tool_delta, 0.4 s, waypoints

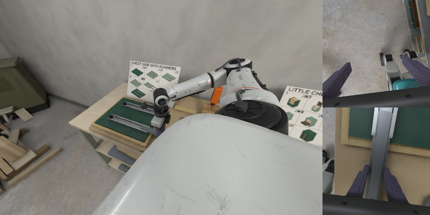R 0 521 364, 1 100 0, 38 0 92, 37. L -348 212 -149, 0 100 0, 53 0 85, 128. Base. Head -58 41. Camera 1358, 0 66 75, 100 0 0

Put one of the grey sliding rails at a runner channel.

R552500500500500500490 L500500500
